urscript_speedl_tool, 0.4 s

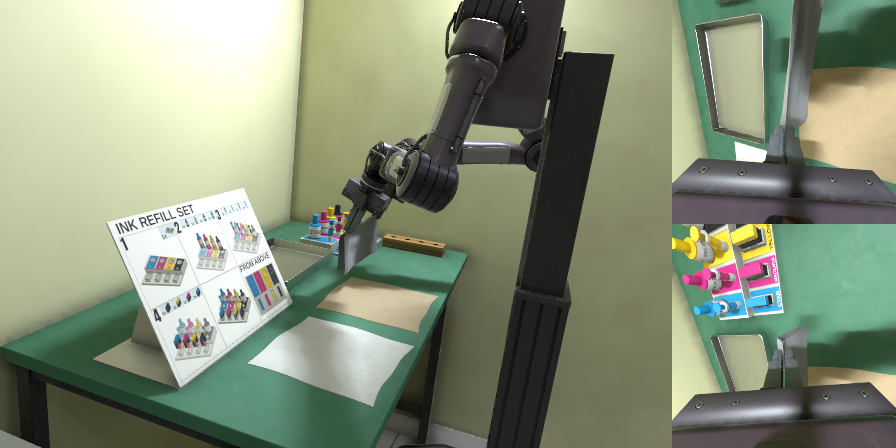R 153 330 1464, -34 93 15, 84 37 -39, 2. L 65 330 1272, -34 93 16, 84 37 -39, 2. Base. Camera 499, 2 25 97, 100 -9 0

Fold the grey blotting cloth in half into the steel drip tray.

speedl(in_tool([-0.006, -0.003, 0.002, 0.00, 0.00, 0.00]), a=5) # right
rq_move(255) # right
speedl(in_tool([-0.006, -0.003, 0.003, 0.00, 0.00, 0.00]), a=5) # left
rq_move(255) # left
set_base([0.001, 0.001, 0.001])
